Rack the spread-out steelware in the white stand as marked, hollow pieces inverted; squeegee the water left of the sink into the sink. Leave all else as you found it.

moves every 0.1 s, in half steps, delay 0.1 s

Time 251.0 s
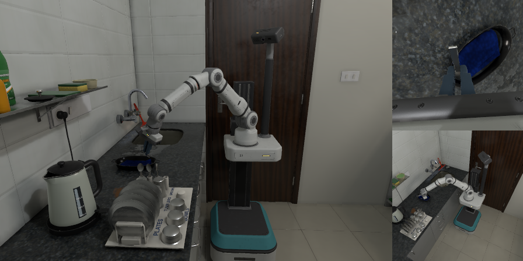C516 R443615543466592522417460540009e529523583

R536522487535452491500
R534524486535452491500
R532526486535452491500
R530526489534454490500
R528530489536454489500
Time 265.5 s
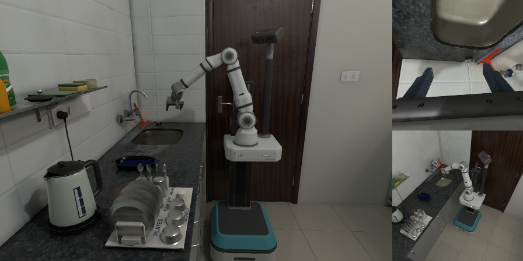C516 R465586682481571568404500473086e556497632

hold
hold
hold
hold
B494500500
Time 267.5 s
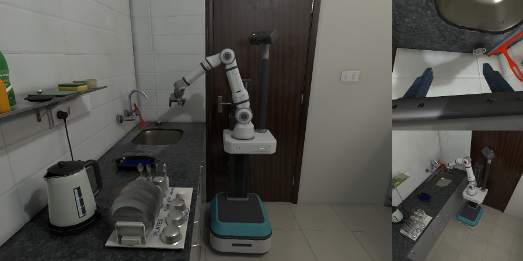C516 R468586715481571568404500474086e557497664

R492506510 B500500500
R481516523
R463530544
R450542564
R438552577
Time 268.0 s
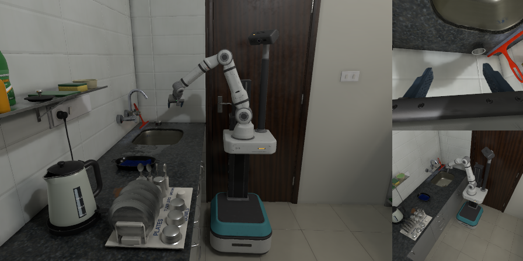C516 R462591722481571568403500474086e548501668

R432558585500498500500
R431560587
R431558589
R431558589
R431558587
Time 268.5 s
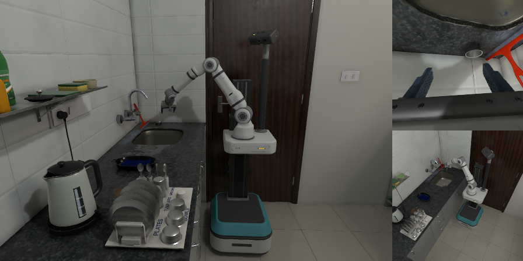C516 R444606745481571568404500473086e526515682

R431558587
R432556585502498501500
R441548572
R452538557
R468524539
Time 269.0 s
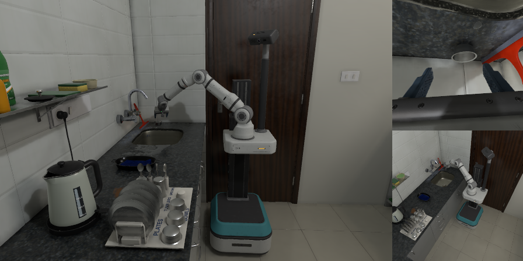C516 R427621766481571568404500473086e512535694

R481514523
R490504511
hold
hold
hold
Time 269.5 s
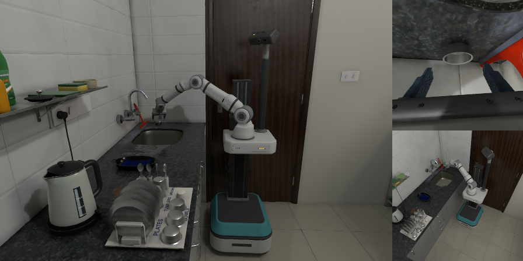C516 R423624770481571568404500473086e510539696

hold
R495510512
R490524525500498498500
R487540538
R486544545
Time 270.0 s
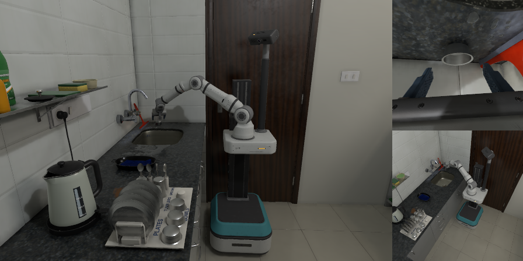C516 R422627774481571568404501472086e507545699

R488542542
R490536535
R493524522500500502500
R495514514
hold
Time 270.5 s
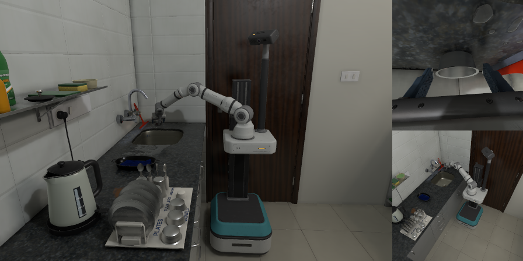C516 R419636783480571568404500472086e505555704

hold
hold
R500500500500500500477
R500500500
hold
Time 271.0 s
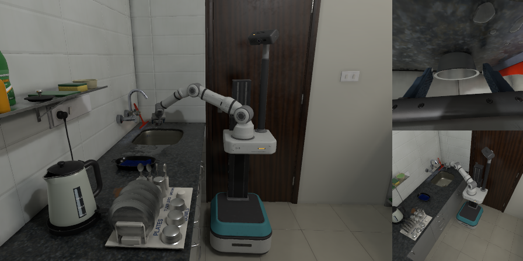C516 R419637784480571568404500472086e505556704

hold
hold
hold
hold
hold
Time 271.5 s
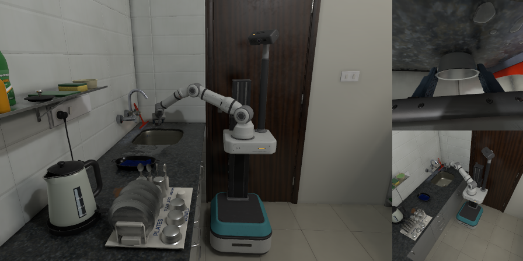C516 R419637784480571568404500472067e505555704

R501490498
R502480493
R508480473496500499500
R519490450489500497500
R530494419482502494500
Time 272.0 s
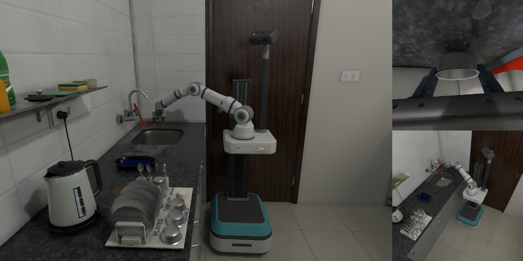C516 R420634780481572566404500472067e506549702

R540498394476502494500
R544498378474502494500
R545498374474502494500
R547496371473502492500
R547496371473502492500
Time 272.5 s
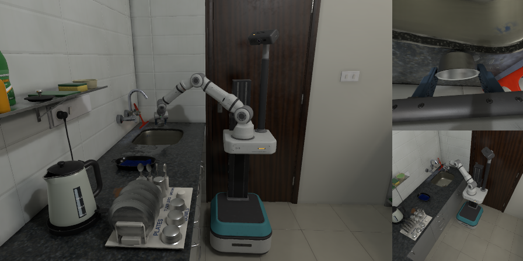C516 R431633750485585550404499473067e513532690

R547496371474502494500
R547496371474502494500
R547496371473502492500
R547496371473502492500
R547496371474502494500
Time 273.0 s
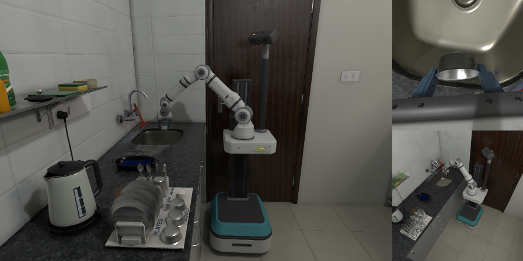C516 R444632716491595529403499475067e521519678

R546494369474502494500
R544494370473502492500
R545496372471502493500
R547496371471502493500
R546496369472502495500
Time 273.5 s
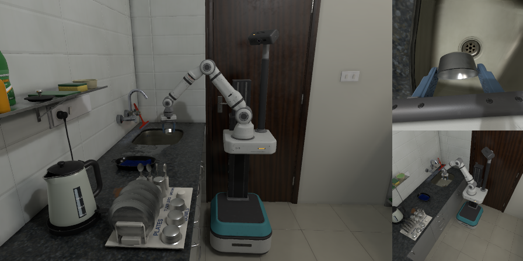C516 R456631682497600506403499477067e528511668

R546498369471500493500
R546500369469500493500
R544502370467502492500
R544504370465502492500
R543508374465502492500
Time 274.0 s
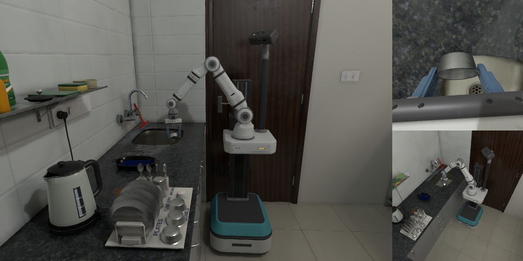C516 R469631648504598480402499479067e533508659

R543510382463502491500
R535514401465502492500
R523516424471502493500
R515516453480502495500
R506516476489502498500
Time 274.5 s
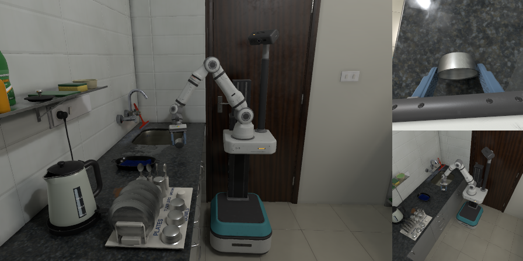C516 R478634622510588453402501480067e530510655

R502514491
R501510498498500500500
R500506500
hold
hold
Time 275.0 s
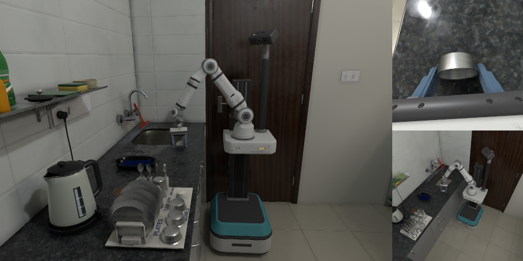C516 R479637620510586450402500481067e528512655

R500500500500500500512
hold
hold
hold
hold
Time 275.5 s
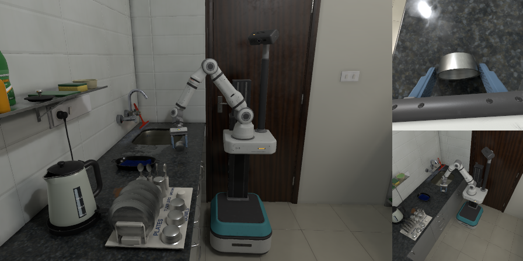C516 R479637620510586450402500481079e528512655

hold
R500498500502500500500
R500500500511500502500
R500500500519500504500
R502502500536500506500
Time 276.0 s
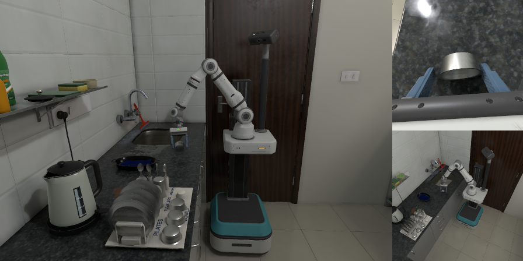C516 R479637620509589455402500481079e529511653

R500502502549500509500
R500500498554498511500
R500500498554500511500
R498500500556500511500
R498498500558500511500
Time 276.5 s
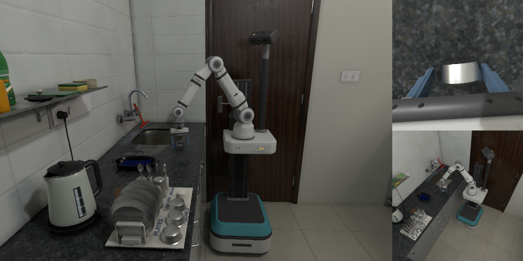C516 R479638620501600498402501481079e535509640

R499498502561500512500
R499496502563500513500
R499494502565500513500
R498494500563500513500
R498494500559500512500
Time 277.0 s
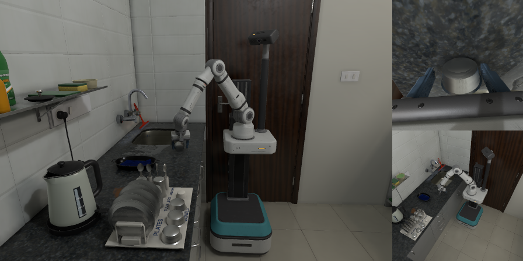C516 R479637620490585552402501481079e533517622

R500494498554500511500
R500494498541500508500
R500496500526500504479
R500498502511500502500
hold
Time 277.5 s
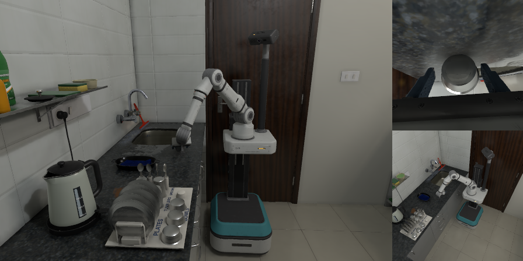C516 R479635620485559579402501481079e530527610

hold
R500500502500500500500
hold
R500500500
hold
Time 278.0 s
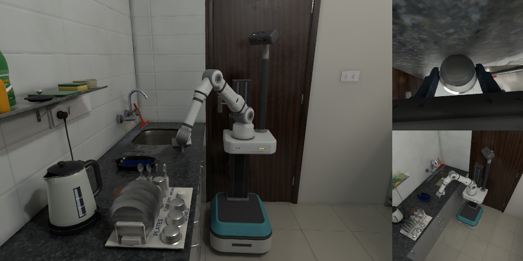C516 R479635620484559580402500481062e530527610

hold
R500488498
R501478494496502501500
R503478470489506505500
R504484441480510511500
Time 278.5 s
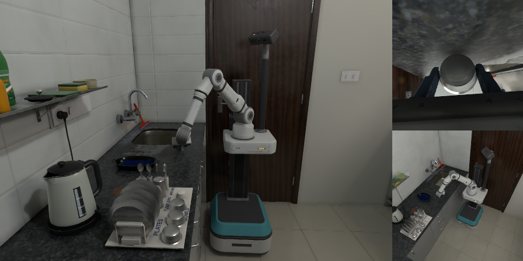C516 R479632619485560578402499482062e532524611

R506490406471516515500
R509492378462520520500
R510492366458522521500
R509490360456524521500
R509490360456522521500
